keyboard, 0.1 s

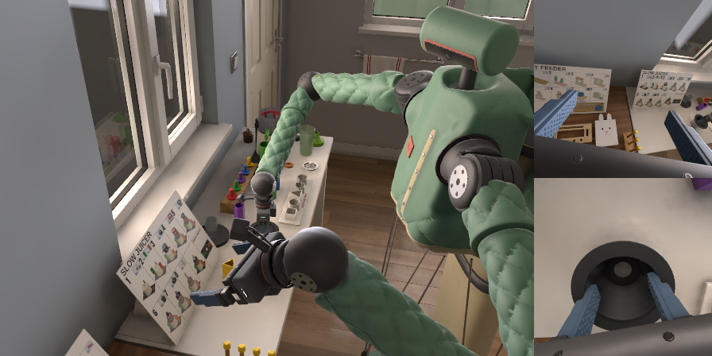R -5 1161 1414, 0 100 0, 4 0 100, 60. L -73 574 593, -68 57 47, 50 -10 86, 110. Base. Camera 1230, 0 55 84, 100 -1 0

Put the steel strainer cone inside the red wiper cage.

R> r4 z5
